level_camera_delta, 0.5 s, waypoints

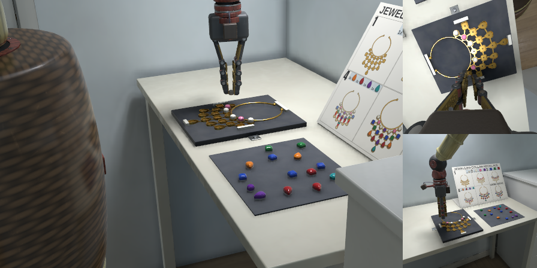R 50 398 1228, 0 100 0, -100 0 -4, 11. Camera 1246, -2 39 92, 100 6 0

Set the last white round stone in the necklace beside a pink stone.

R501523501500501500489
